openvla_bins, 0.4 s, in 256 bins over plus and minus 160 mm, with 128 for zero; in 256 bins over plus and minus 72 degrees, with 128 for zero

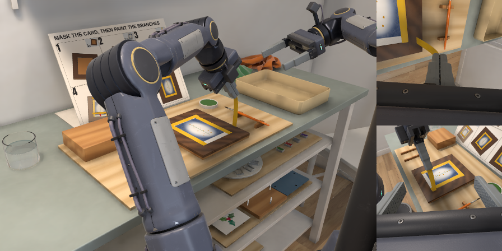R 247 -187 1008, -89 46 -6, -29 -44 85, 110. L 122 -90 975, 44 53 73, 60 -78 20, 0. Base. Camera 506, 3 -89 -45

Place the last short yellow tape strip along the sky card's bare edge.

128 128 128 128 128 128 255 110 150 122 128 127 128 1 128 128 128
